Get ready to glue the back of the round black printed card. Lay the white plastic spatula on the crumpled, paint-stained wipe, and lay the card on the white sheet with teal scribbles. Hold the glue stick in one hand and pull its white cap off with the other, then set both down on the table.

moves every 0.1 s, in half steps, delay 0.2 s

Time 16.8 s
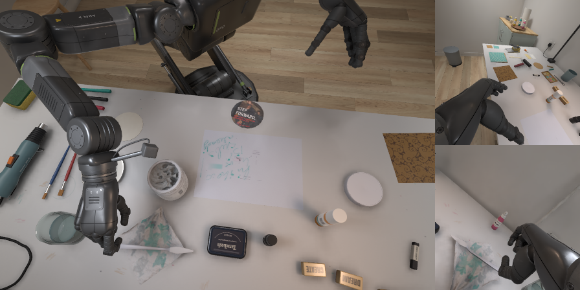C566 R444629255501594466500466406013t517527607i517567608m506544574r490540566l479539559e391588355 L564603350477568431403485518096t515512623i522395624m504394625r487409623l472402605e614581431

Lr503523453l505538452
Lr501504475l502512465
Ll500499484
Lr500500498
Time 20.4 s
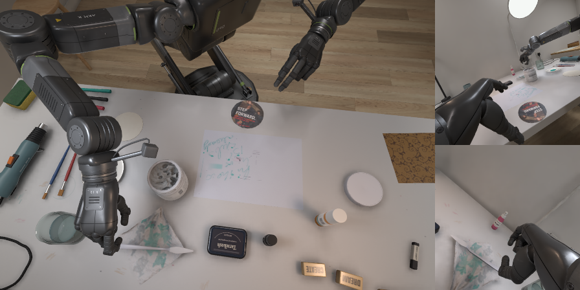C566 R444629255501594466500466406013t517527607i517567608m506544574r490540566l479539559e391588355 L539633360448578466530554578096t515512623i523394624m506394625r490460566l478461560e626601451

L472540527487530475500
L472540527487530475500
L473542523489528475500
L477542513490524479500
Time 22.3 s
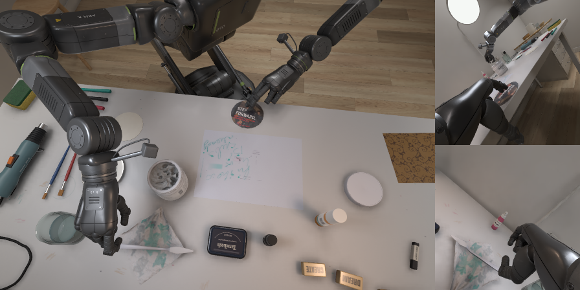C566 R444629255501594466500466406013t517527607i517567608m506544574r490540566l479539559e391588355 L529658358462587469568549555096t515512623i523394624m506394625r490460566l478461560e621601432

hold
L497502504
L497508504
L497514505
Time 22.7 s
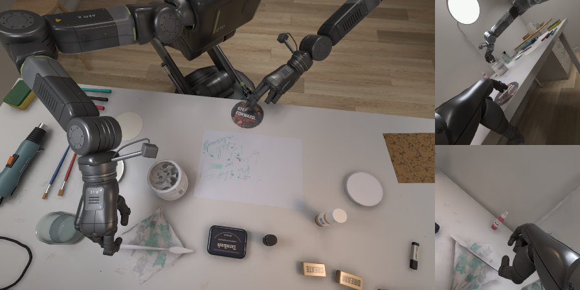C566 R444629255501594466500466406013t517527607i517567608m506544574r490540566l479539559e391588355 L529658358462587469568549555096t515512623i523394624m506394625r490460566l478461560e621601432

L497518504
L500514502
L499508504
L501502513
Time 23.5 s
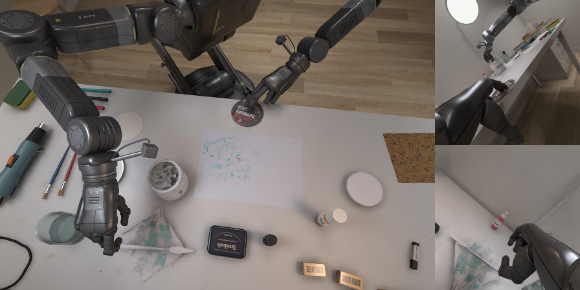C566 R444630255501594466500466406013t517527607i517567608m506544574r490540566l479539559e391588355 L529662361462587468567550555096t515512623i523393624m506392625r490460566l478461560e623607435

L502500527i500502501
L501498515i500503501
L501496506t500497501i500509502m500506500
L499488504t500492501i500514501m500510500
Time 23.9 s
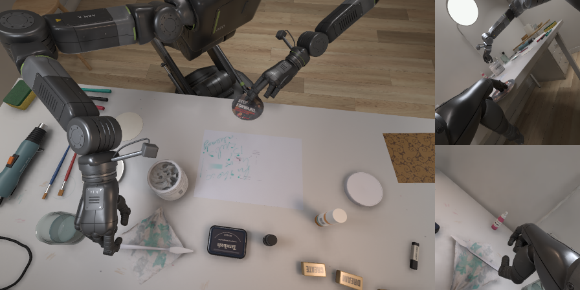C566 R444629255501594466500466406013t517527607i517567608m506544574r490540566l479539559e391588355 L530662366461587469567550555096t515512623i524394624m506392625r490460566l478461560e624608439

L499482504500500502500t500488501i500516501m500512500
L495484503497500505500t500488500i500514500m500513500
L494488501492500509500t500489500i500513500m500513500
L492492500490500510500t500488500i500513500m500512500
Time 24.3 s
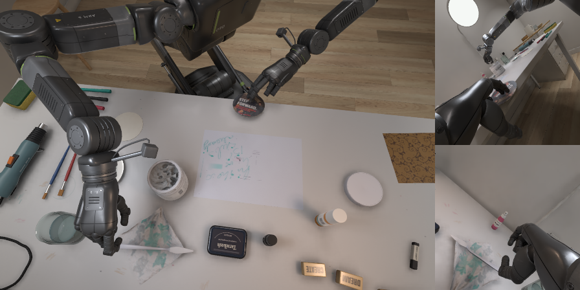C566 R444629255501594466500466406013t517527607i517567608m506544574r490540566l479539559e391588355 L530659367460586468567551554077t515500624i524411625m506405625r490460566l478461560e624607440

L494494501489498512500t500486500i500513500m500512500
L493496503489498512500t500488500i500512500m500512500
L493496503489498512500t500490500i500512500m500512500
L491496502489498512500t500491500i500507500m500512500
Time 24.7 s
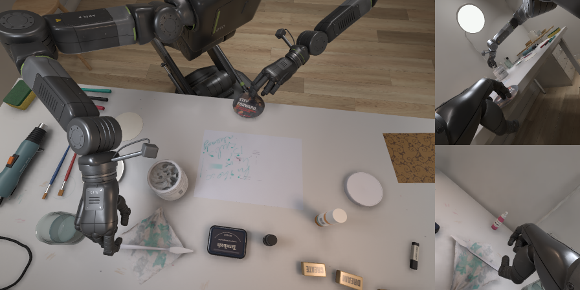C566 R444629255501594466500466406013t517527607i517567608m506544574r490540566l479539559e391588355 L528658366455581462562559551045t515484624i524427625m506421625r490460566l478461560e625618443

L492496500489498512500t500490500i499505500m500511500
L492496500489498512500t500494500i499501500m500501500
L494496501489498512500t500493498i499506499m500503499r500500499l501500499
L493496503491498512500t501493498i500506499m500505499r500500498l501500498
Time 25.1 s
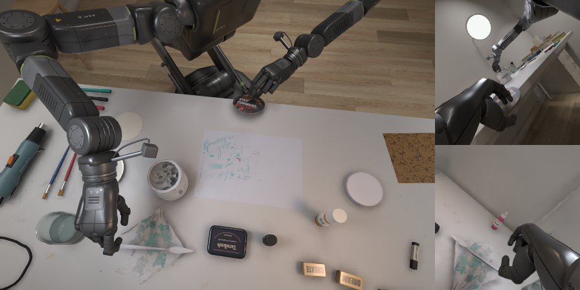C566 R444629255501594466500466406013t517527607i517567608m506544574r490540566l479539559e391588355 L526658366449574456557567548024t515474625i523435625m506434625r490460566l478461560e625629447

L493496503491498512500t501494498m500506499r500500497
L492496500489498512500t500495499i500503499m500504499l500500498
L492496500489498512500t499502502i500496501m500499501r500500502l500500502
L491496502489498512500t501490498i499504499m500505499r500499501l500500501
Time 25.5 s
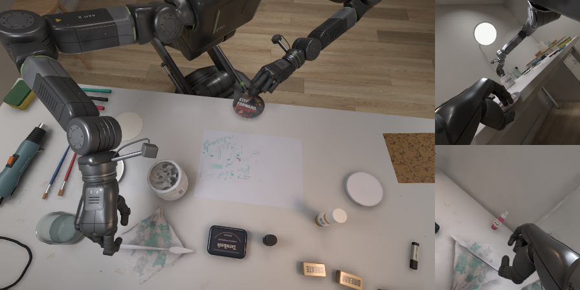C566 R444629255501594466500466406013t517527607i517567608m506544574r490540566l479539559e391588355 L525657366445568452551573545012t516467622i523441624m506438624r490460564l479461558e623635449

L491496502489498512500t499503501i500496501m500498501r500500502l500500502
L491498502489498512500r500500501
L492496500489498512500t499507502
L492496500489498512500
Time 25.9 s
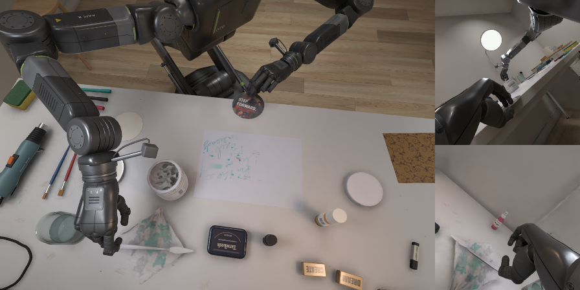C566 R444629255501594466500466406013t517527607i517567608m506544574r490540566l479539559e391588355 L523656365440559446544581539013t515467623i523438625m506438625r490460566l479461559e620647453

L494496501489498512500
L494500499
L497502495495500505500
L497504493
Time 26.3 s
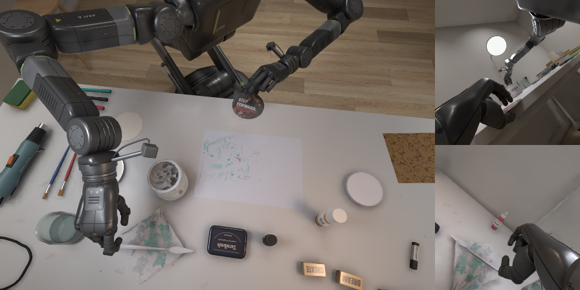C566 R444629255501594466500466406013t517527607i517567608m506544574r490540566l479539559e391588355 L521656365437551442538586535018t515470624i523437625m506437625r490460566l479461560e616654455

L499504496
hold
hold
L500498502
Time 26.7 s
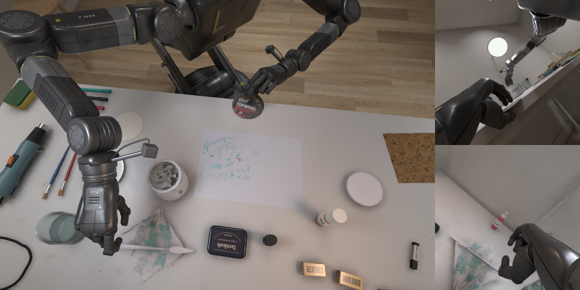C566 R444629255501594466500466406013t517527607i517567608m506544574r490540566l479539559e391588355 L521657363436550442537587534018t515470624i523437625m506437625r490460566l479461560e615655454

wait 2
L501498506
L502498511t500496500i500502500m500502500
Lt500494500i500504500m500505500
Li500504500
Lt500495500i500504500m500505500
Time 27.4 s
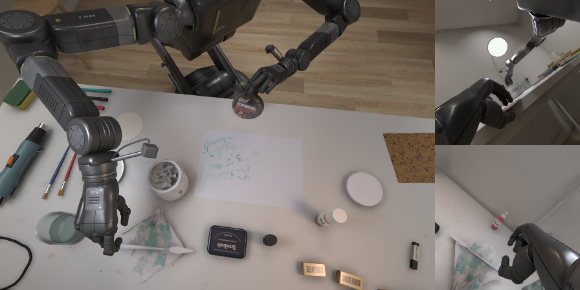C566 R444629255501594466500466406013t517527607i517567608m506544574r490540566l479539559e391588355 L521657364436550442537587534013t515467624i523439625m506439625r490460566l479461560e616655455

Lt500495500i500505500m500505500
Lt500495500i500505500m500505500
Lt500500499i500505500m500501500
Lt500496499i500501500m500502499
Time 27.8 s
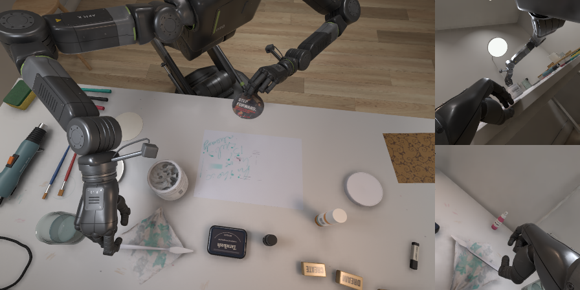C566 R444629255501594466500466406013t517527607i517567608m506544574r490540566l479539559e391588355 L521657364436550442537587534003t515462625i524444626m507444626r490460566l479461560e616655455

Lt501491497i499502498m499504498r500500498l500500499
Lt501487496i499504498m499505497r500500497l500500497
Li499505498m499506497r500500497l501500497
Lm500507497r500500497
Lr500500497l501499498
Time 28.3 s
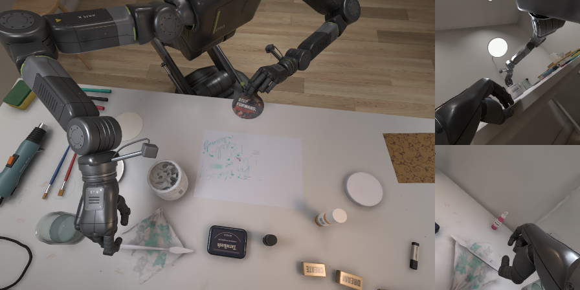C566 R444629255501594466500466406013t517527607i517567608m506544574r490540566l479539559e391588355 L521656364436550442537587533001t515460624i524444625m506443625r490460564l479461558e615655455

Lr500500497l500500498
hold
Lt501491497r500500497l500500498
L500496502
L500490502
L500482502r500499498l500499498
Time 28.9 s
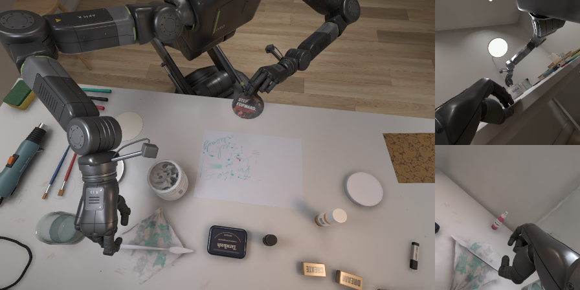C566 R444629255501594466500466406013t517527607i517567608m506544574r490540566l479539559e391588355 L521656364436550441537587533001t515460624i524444625m506443626r491460559l479460554e615655455

R500496502 L500470502
L500458500
L499446494t501491497i499505498r499499499l500499499
L499436485
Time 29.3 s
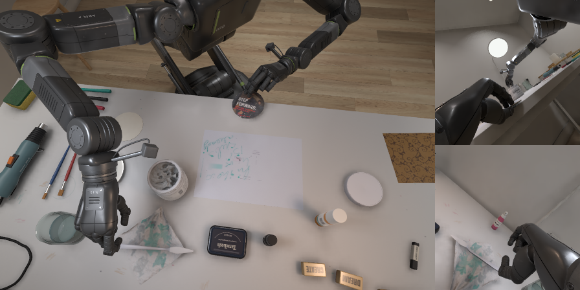C566 R444630255501594466500466406013t517527607i517567608m506544574r490540566l479539559e391588355 L521654364436550442537587533000t515459624i523445625m506445625r491459557l478459552e616654454

L497428475
L496430462500502500500r500498500
L493442445502504498500
L492460429503506496500
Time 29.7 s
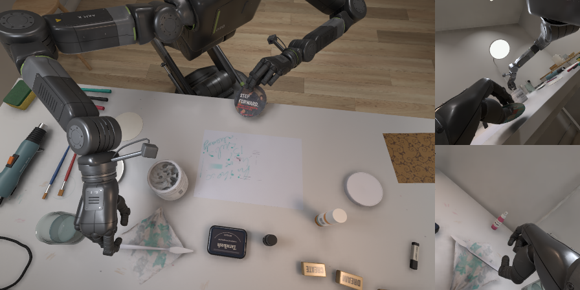C566 R444629255501594465500465406013t517527607i517567608m506544574r490540566l479539559e391588355 L521641360436550442537586534000t515458623i523445625m506446625r490459556l478458551e618648446

L490474414503510495500
L489486406503512495500
L490492400503512495500
L492498400503510495500
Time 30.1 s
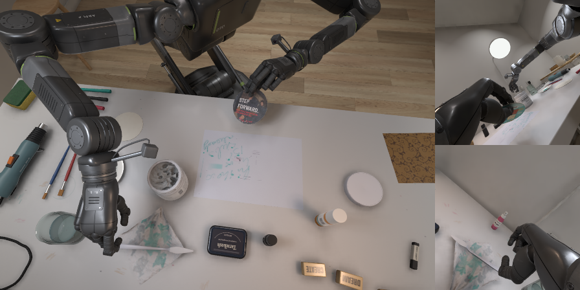C566 R444629255501594466500466406013t517527607i517567608m506544574r490540566l479539559e391588355 L519634346434553446541585533000t515458623i523445625m506446625r490457556l478458551e618631429

L492500400503510495500
L494504403503508495500
L493508409503508496500
L493514425503506496500
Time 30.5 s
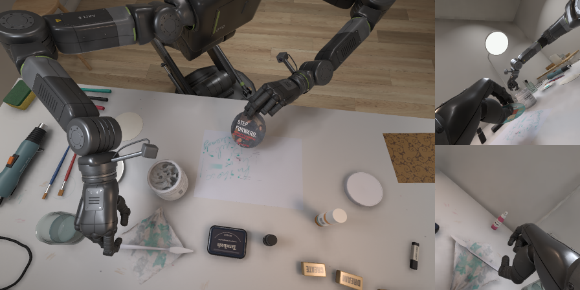C566 R444629255501594466500466406013t517527607i517567608m506544574r490540566l479539559e391588355 L517635327432556453546583532000t515458623i523445625m506446625r490457556l478458551e610614412

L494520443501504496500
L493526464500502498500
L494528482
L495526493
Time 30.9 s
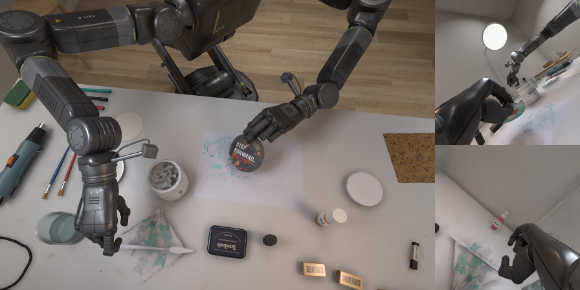C566 R444630255501594466500466406013t517527607i517567608m506544574r490540566l479539559e391588355 L516638313432559457550581531000t515458623i523445625m506446625r490457556l478458551e600610402

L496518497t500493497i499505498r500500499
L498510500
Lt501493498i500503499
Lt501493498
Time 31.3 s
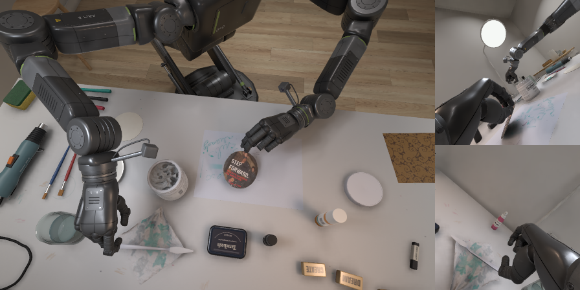C566 R444629255501594466500466406013t517527607i517567608m506544574r490540566l479539559e391587355 L515643311431559457550581531000t515456623i523447624m506448624r490457556l478458551e598614401

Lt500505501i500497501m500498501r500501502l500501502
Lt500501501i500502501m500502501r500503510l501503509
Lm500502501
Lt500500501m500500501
